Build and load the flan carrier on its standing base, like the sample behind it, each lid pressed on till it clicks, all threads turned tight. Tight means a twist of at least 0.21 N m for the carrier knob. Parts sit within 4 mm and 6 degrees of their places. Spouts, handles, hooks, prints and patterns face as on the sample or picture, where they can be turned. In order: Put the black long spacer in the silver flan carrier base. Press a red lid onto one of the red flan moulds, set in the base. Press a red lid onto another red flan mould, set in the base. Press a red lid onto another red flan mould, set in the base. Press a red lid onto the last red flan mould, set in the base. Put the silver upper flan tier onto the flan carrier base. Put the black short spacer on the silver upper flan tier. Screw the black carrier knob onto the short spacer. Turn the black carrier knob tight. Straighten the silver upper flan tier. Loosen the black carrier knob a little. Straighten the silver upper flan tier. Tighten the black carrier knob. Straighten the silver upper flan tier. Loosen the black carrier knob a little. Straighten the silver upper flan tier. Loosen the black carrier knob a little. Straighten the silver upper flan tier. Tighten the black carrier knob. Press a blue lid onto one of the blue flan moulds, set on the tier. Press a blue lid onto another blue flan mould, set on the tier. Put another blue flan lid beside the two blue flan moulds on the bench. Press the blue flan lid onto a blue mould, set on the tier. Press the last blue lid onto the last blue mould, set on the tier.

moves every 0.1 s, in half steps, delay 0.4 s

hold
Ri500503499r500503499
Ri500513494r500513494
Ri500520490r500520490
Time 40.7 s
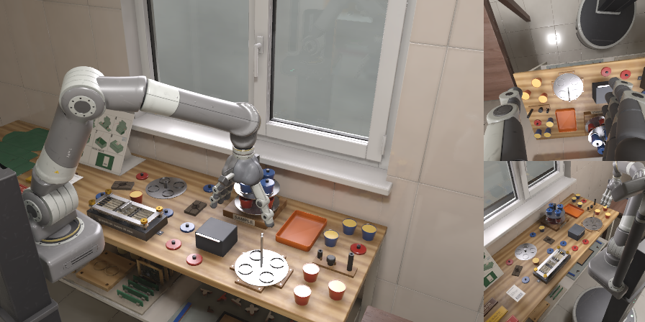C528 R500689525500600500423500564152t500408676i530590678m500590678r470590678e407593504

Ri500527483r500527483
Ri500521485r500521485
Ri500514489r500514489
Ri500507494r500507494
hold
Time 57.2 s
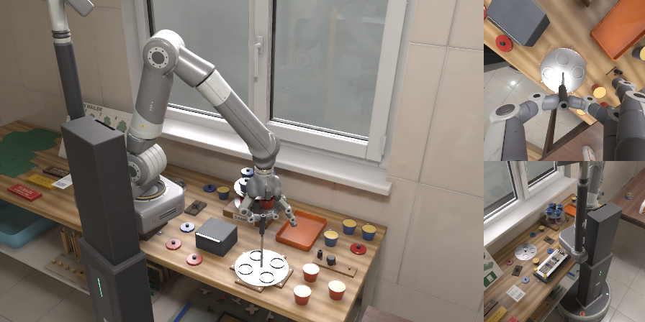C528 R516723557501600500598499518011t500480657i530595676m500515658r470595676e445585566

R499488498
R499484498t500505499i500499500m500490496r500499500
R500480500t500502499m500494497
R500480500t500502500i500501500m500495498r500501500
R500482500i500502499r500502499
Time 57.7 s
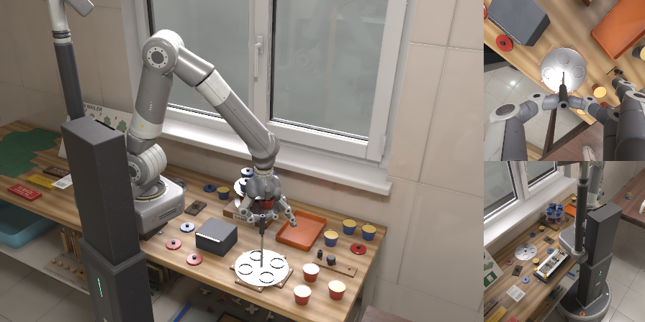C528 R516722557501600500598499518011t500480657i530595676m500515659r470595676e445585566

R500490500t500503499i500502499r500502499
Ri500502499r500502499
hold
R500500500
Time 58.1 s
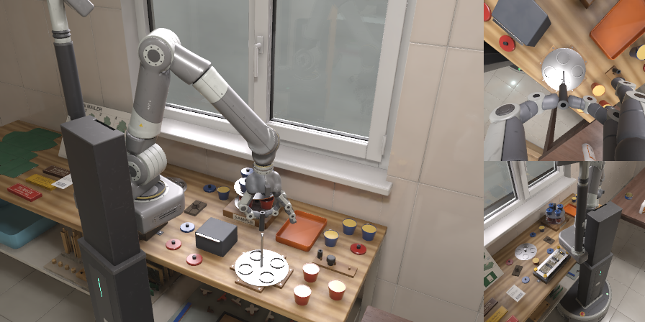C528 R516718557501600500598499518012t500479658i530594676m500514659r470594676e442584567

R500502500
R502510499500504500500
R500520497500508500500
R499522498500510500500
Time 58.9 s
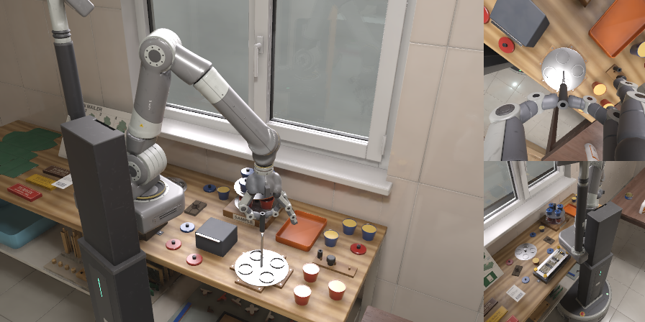C528 R516720556500600500599500514012t500479658i530597675m500514659r470597675e443584567

hold
hold
R500522500
R500544500
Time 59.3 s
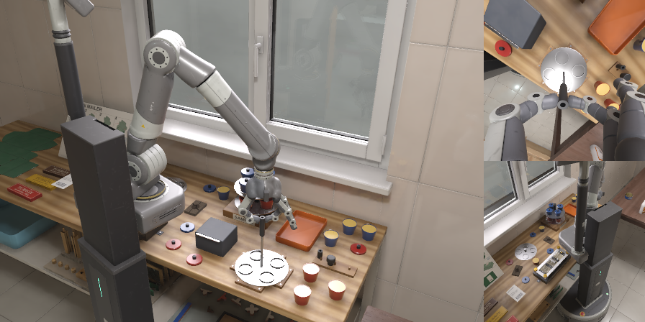C528 R516723556500600500600500509012t500479658i530597675m500514659r470597675e446585566

R500562500
R500570500t500504498
R500574500t500505498i500499501m500493497r500499501
R500574500t500506497i500498501m500492496r500498501
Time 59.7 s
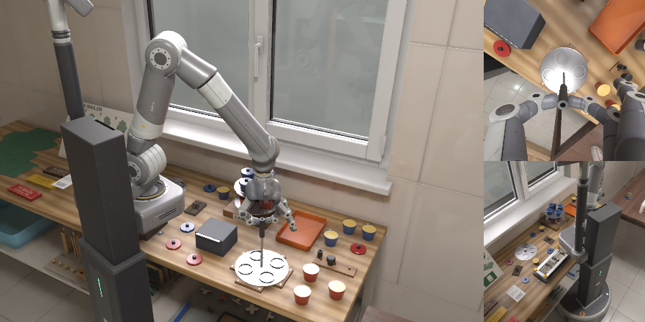C528 R516727556500600500600500509012t500479658i530597675m500514659r470597675e447586565

R498572501m500491496
R498566501t500507496m500490495
R500550500i500499500r500499500
R500536500
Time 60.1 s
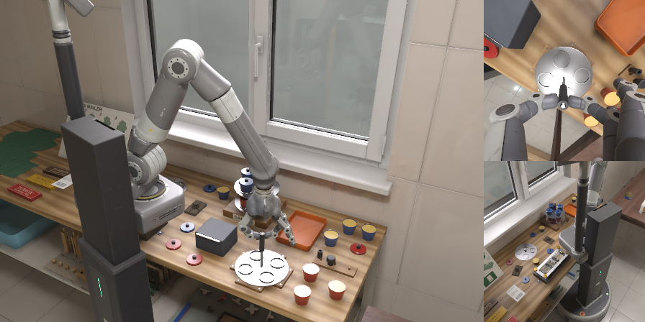C528 R516742556500600500600500509012t500479658i530597675m500514659r470597675e459591561

R500524500
R500516500
R500510500
hold
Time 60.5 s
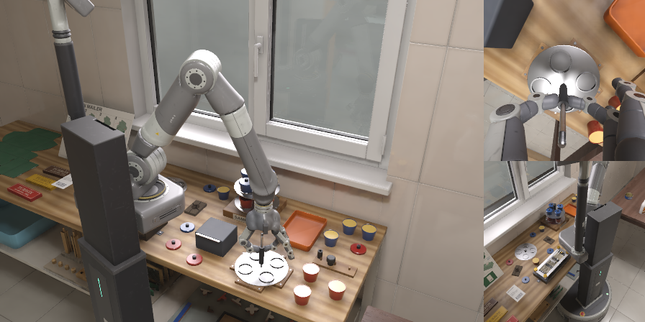C528 R516755556500600500600500509011t500479658i530595676m500514659r470595676e471597559

hold
hold
R500498500t500503499m500495498
R500494500t500500501m500499500
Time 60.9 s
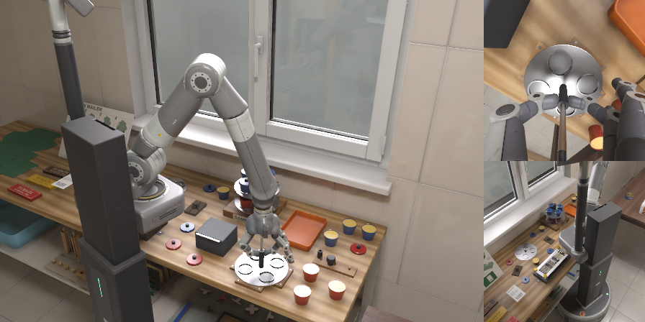C528 R516759556500600500600500509011t500480658i530594676m500514659r470594676e474600558

R500480500t500498500m500501500
R500464500t500497499m500502499e470480499
R498438501t500496499m500504499e448468502
R500414500e428458512
R500402500i500507497m500504501r500507497e421458519
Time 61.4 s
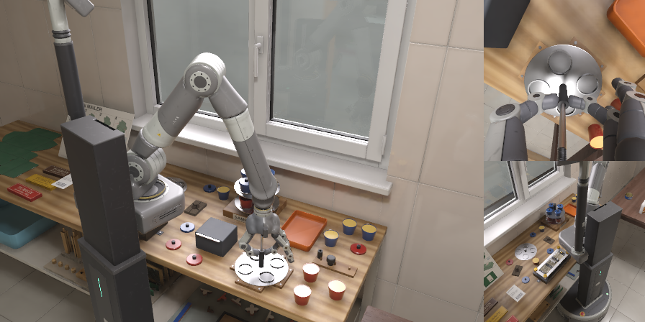C528 R516757556500600500600500509013t500479659i530594676m500515660r470594676e474599558

R504406502500504503500t500501500i500516491m500503501r500516491e430464522
R526428509500512503500t500501500i500517491m500503501r500517491
R553456517501520502500i500516490r500516490
R578484524501526502500i500514490r500514490
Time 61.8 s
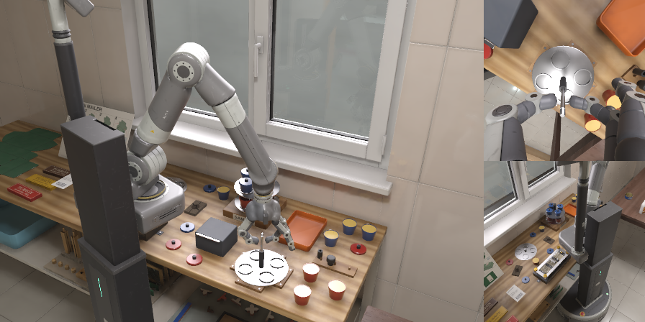C528 R516742556501600500600499509020t500475658i530595676m500519659r470595676e462592560

R593504525500530500500i500511491r500511491
R598518529500530500500i500508494r500508494
R597524530500530500500
R597528530499530498500
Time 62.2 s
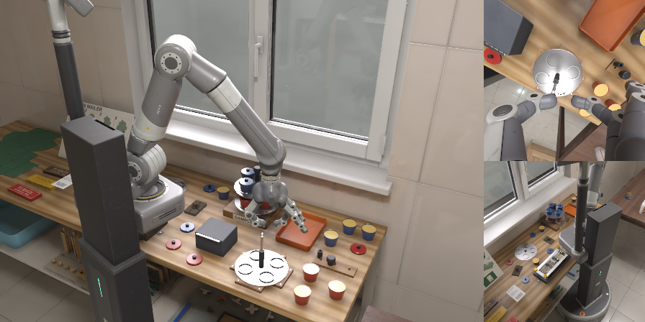C528 R524728559500600500600500498022t500476658i530614665m500522660r470614665e454588564

R597528530500528497500
R595530528500528497500
R594530527499530498500
R597530530500530497500e566562517
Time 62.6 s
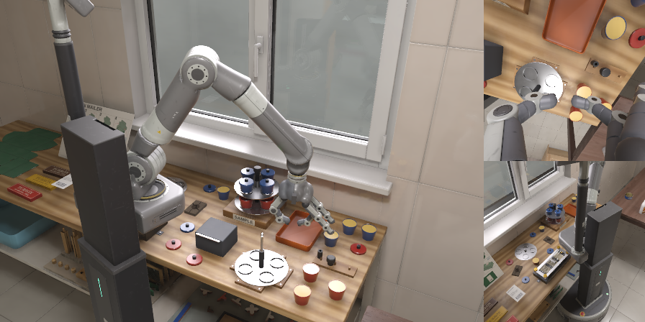C528 R545732565499600500597501475023t500476658i530624657m500522660r470624657e470596565

R597530530500530497500e563568517
R595528528500530497500e561572521
R595528528500530497500e559578525
R595530528499528498500e557588526
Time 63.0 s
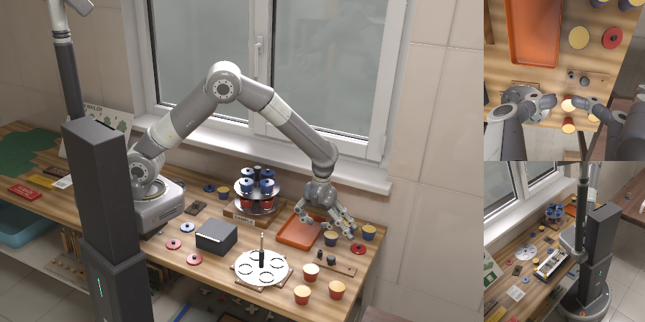C528 R566739571499600500589501454023t500476658i530624657m500522660r470624657e486608569

R593534528499528498500
R583540525500528497500
R572544523500524497500
R550540512499518496500
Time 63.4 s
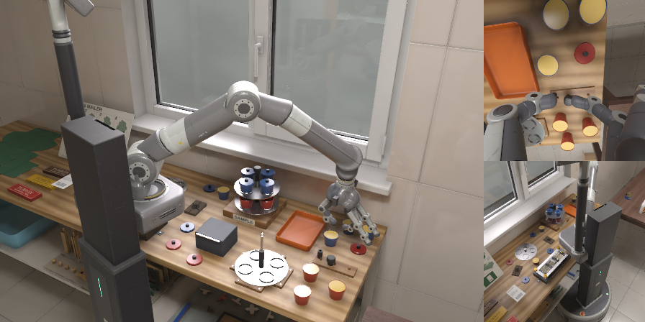C528 R587745577499600500575501434023t500476658i530624657m500522660r470624657e501625573

R526532506500512497500
R508516501500506497500
R502506499
hold
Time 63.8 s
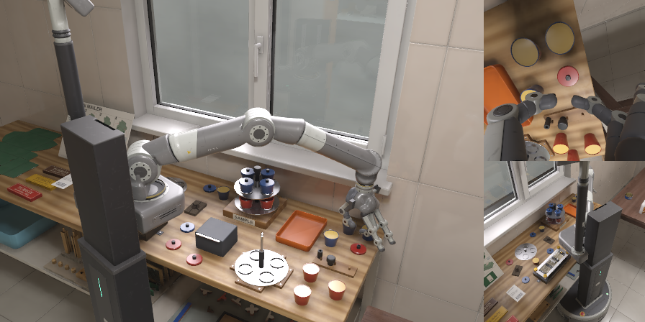C528 R604754583499600500561501421023t500476658i530624657m500522660r470624657e512648579

hold
hold
hold
hold
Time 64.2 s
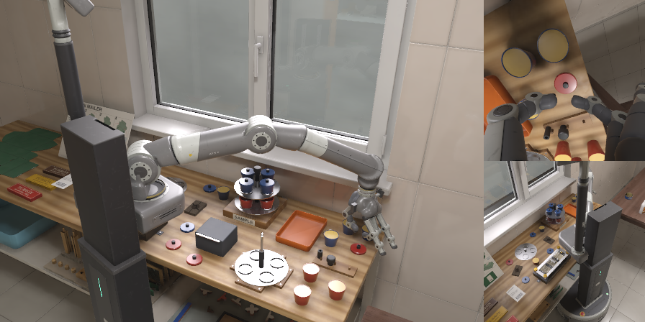C528 R606757583500600500558500419023t500476658i530624657m500522660r470624657e514655580

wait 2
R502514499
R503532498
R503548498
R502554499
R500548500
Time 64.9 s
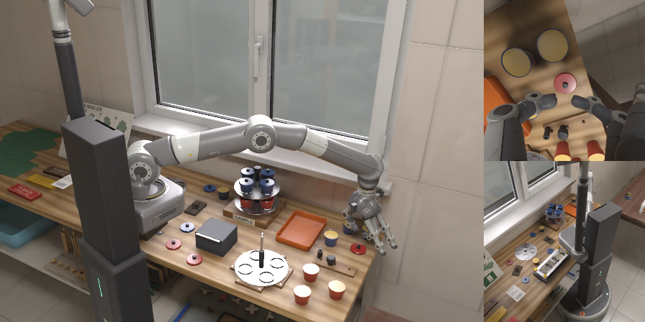C528 R607757583500600500558500419023t500476658i530624657m500522660r470624657e514655579

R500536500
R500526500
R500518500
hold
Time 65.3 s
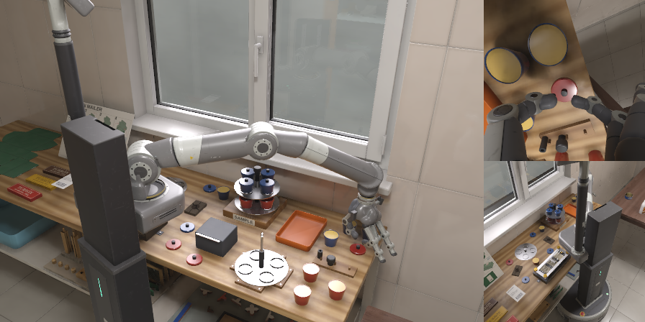C528 R607767583500600500558500419023t500476658i530624657m500522660r470624657e515662579

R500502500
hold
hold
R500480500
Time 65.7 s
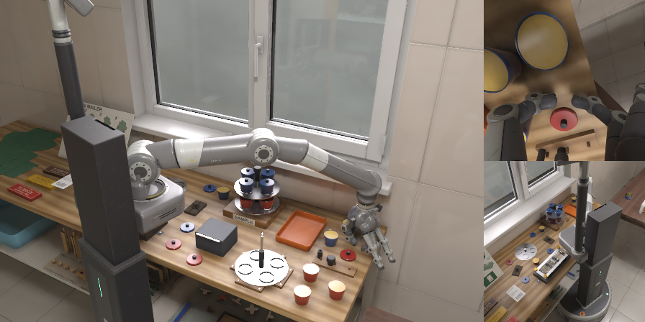C528 R607773583500600500558500419023t500476658i530624657m500522660r470624657e516667579

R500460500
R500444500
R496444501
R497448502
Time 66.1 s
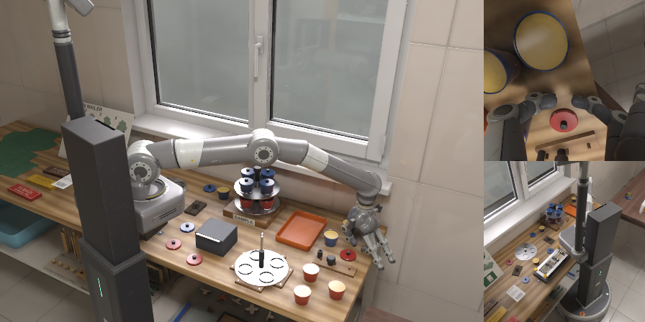C528 R607774583500600500558500419023t500476658i530624657m500522660r470624657e516667579

R497458502
R498476501
hold
hold
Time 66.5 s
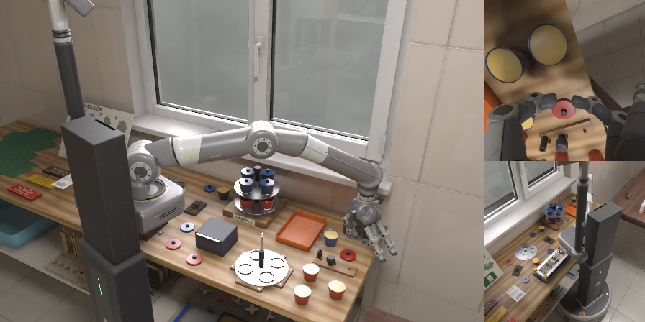C528 R607763583500600500558500419023t500476658i530624657m500522660r470624657e514659579

hold
R499500498500498500500
R496500498500494500500
R493500493500484500500
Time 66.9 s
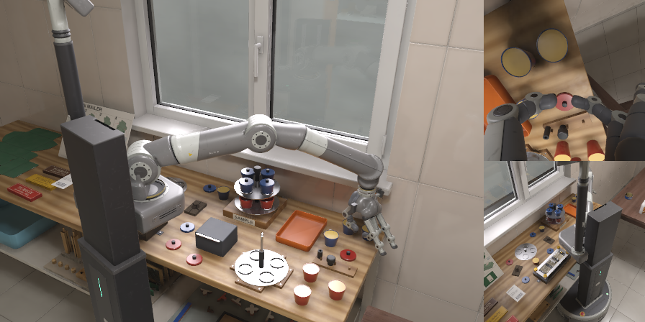C528 R607757583500600500558500419023t500476658i530624657m500522660r470624657e513655580

R488500489500476500500
R484498487500470500500
R484500487500466500500
R484500487500464500500
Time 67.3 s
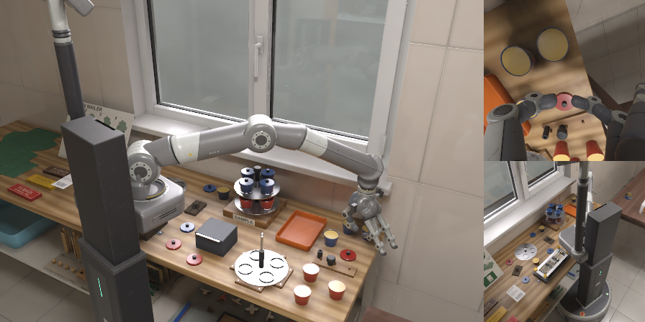C528 R606757583500600500560500420023t500476658i530624657m500522660r470624657e513654580

R482500485500464500500
R482498485500464500500
R481500487498464501500
R482500485498466501500e494486477
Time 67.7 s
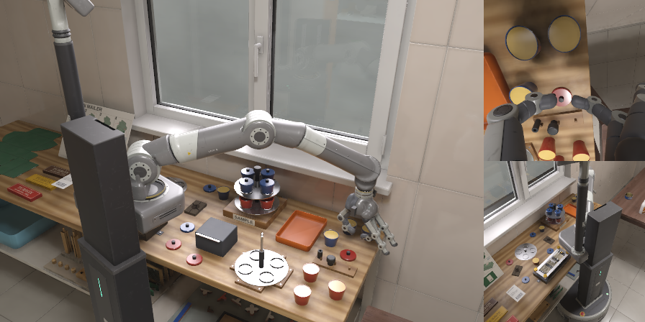C528 R603757580500600500576500435023t500476658i530624657m500522660r470624657e512649577

R484500487501468502500e493486476
R486500488500472500500e496488483
R490500492500478500500
R493500497500486500500
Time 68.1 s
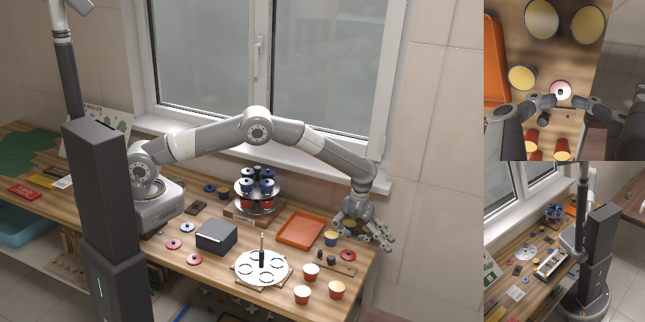C528 R599758577500600500591499459023t500476658i530624657m500522660r470624657e511645574

R497500495500494500500
R498500497500498500500
hold
hold
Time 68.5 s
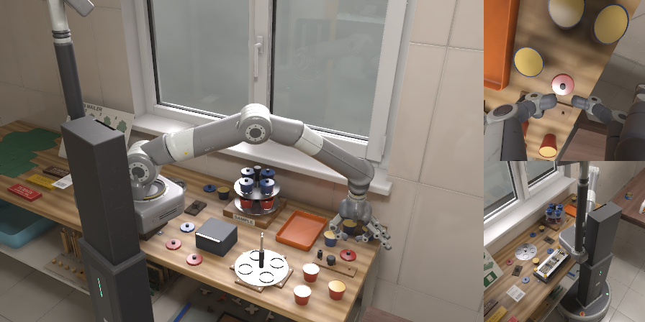C528 R596758575500600500598500480023t500476658i530624657m500522660r470624657e509642570

hold
R500514500
R501530502
R501548502501500502500
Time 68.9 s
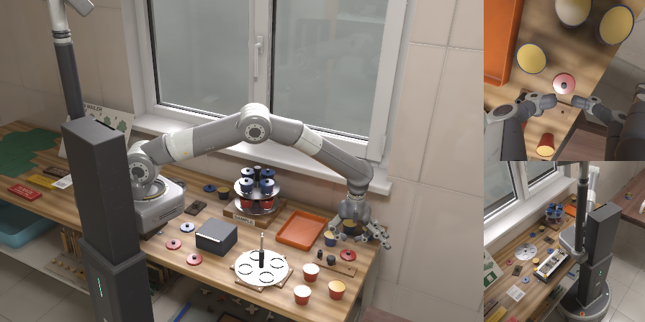C528 R596758574500600500598500483023t500476658i530624657m500522660r470624657e509641569

R501554502
R498548501
R500534500
R500522500
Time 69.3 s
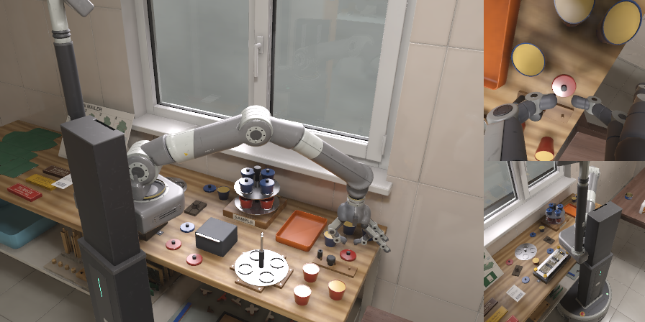C528 R596762574500600500598500483023t500476658i530624657m500522660r470624657e510643569

R499518498
hold
hold
R500504500
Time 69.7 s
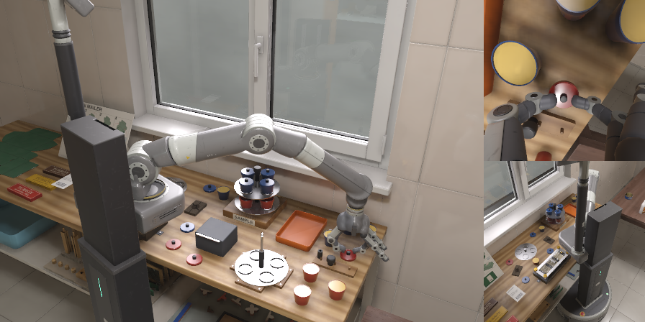C528 R596772574499600500598501483023t500476658i530624657m500522660r470624657e512650569

hold
Rt500504501m500497501
Rm500496501
Rt500505500
Rt500504500m500495500
Rt500504500m500495500
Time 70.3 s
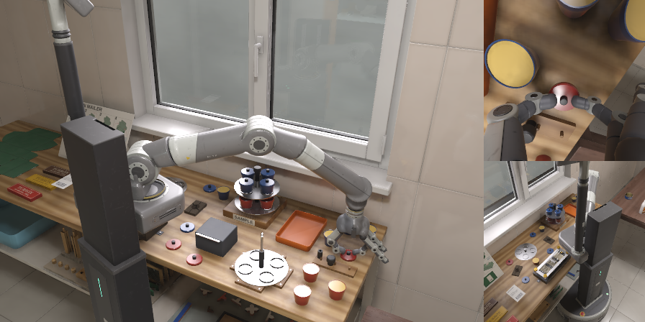C528 R596773574500600500598500483022t500476657i530624657m500522659r470624657e512651569

Rm500495500
Rt500503500m500495500
Rt500499500m500499500
Rt500501499i500498502m500496498r500498502
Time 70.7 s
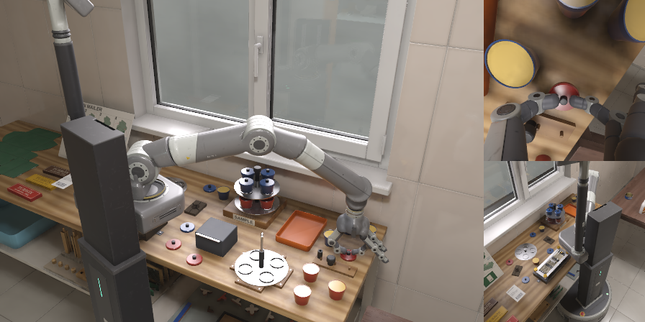C528 R596773574500600500598500483014t500480658i530624657m500517660r470624657e512651569

Rt500504497i500494505m500492495r500494505
R497500500t500506496i500493506m500490494r500493506
R497484500t500506497i500492506r500492506
R498464494t500505498i500492506m500492497r500492506
R490440475t500503500i500492506m500496499r500492506
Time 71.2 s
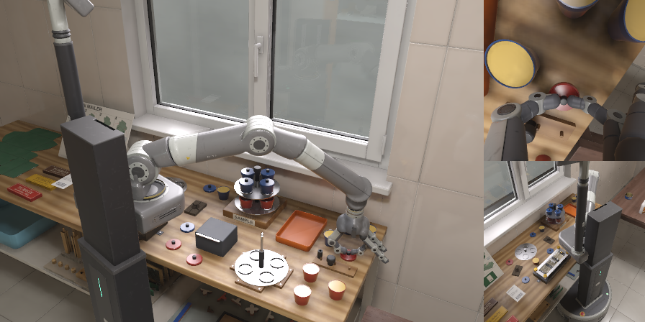C528 R596773574500600500598500483010t500481657i530623658m500514660r470623658e513651569

R481430455i500492505m500497499r500492505
R473434433i500492505m500496498r500492505
R466446419t500502499i500493504m500496498r500493504
R463458411t500503498i500493504m500495497r500493504
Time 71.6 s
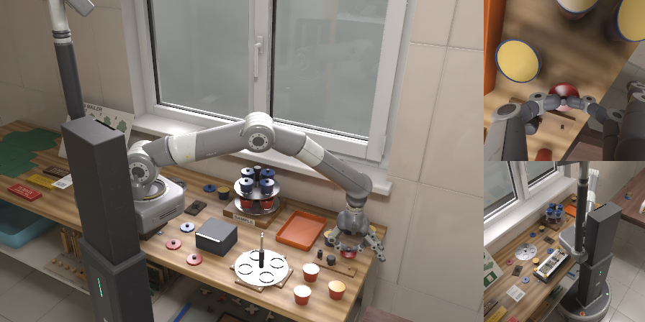C528 R595768573500600500598500483008t500482657i530614666m500513659r470614666e512649569

R463466409t500504498i500494503m500493497r500494503
R462474407i500495503m500492496r500495503
R461478405i500495502m500494497r500495502e472474449
R460482408t500503499m500495498e473480451
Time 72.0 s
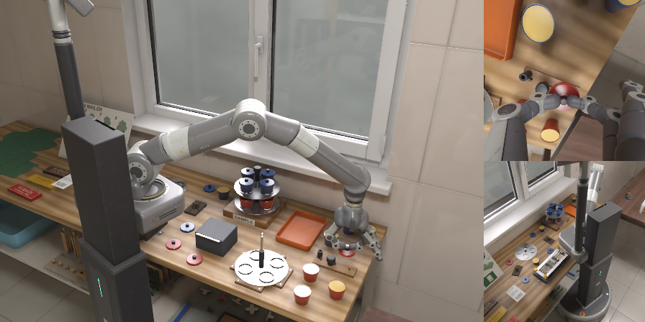C528 R589755558500600500598500483008t500482658i530604672m500514660r470604672e505635562

R465484415m500496498e476484458
R475488440i500499500r500499500e482490471
R485492464t500502498
R492496486i500501500r500501500
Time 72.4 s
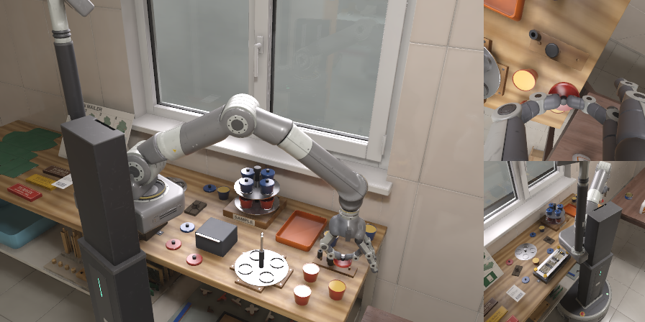C528 R580749537500600500598500483008t500482658i530597675m500514659r470597675e499627551

R499498496
R500500500
hold
hold
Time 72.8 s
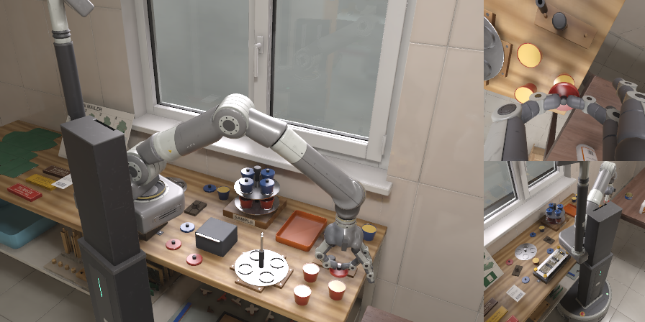C528 R575747526500600500598500483008t500482658i530595676m500514660r470596676e494625544

hold
R501518502
R501538502
R501554502
R501558502499498498500
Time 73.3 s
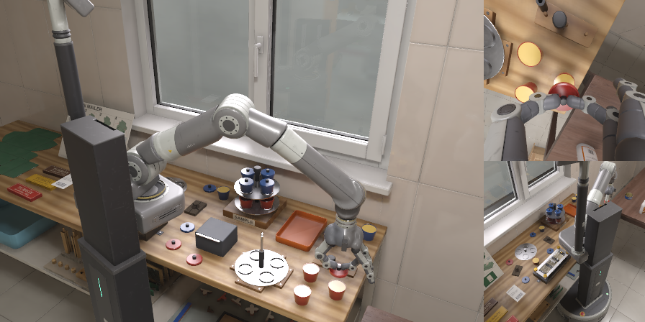C528 R575747525500600500598500483009t500482657i530597676m500514660r470597676e494625544

R498548501
R500532500t500503499
R499522498
R499516498
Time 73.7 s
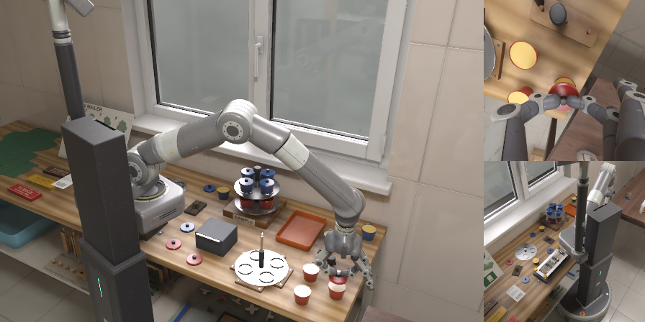C528 R576756526499600500598501483009t500482657i530597676m500514659r470597676e497629544

hold
R500502500
hold
hold
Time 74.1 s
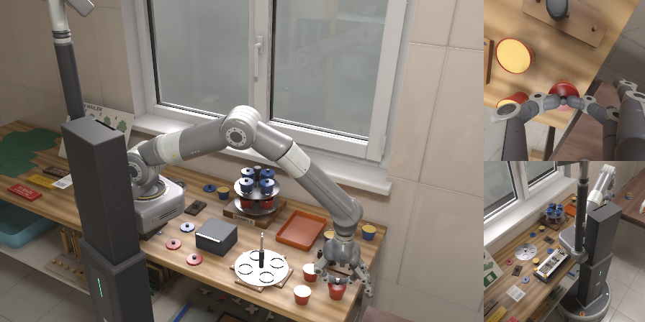C528 R575763526500600500599500483009t500482657i530597676m500514660r470597676e499633543

R500510500t500505498i500502499m500491496r500502499
R500520500t500509495m500486492
R500526500t500512494i500501499m500482489r500501499
R500532500t500513494i500498500m500479488r500498500
R500532500t500513494i500497501r500497501
hold
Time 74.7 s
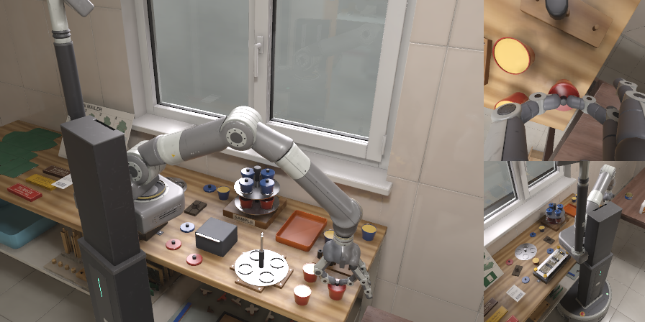C528 R576763526500600500599500483008t500482657i530597675m500513659r470597675e499634543

hold
R498512501
R497488502
R494452512500496500500
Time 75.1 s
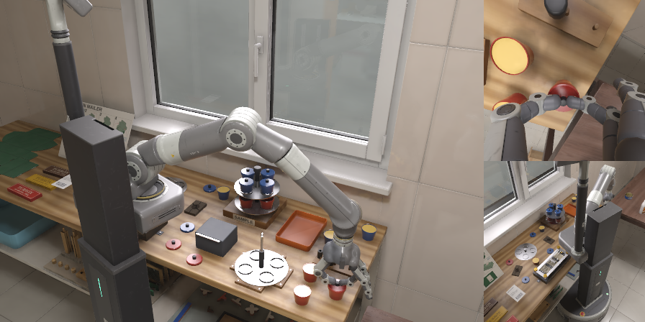C528 R576764526501600500599499483007t500482655i530596675m500513658r470596675e500634543

R489416527500490500500t500513493i500499501m500478486r500499501
R482414554500488500500
R472440578500486500500e468440532
R466464594498486501500e474448536
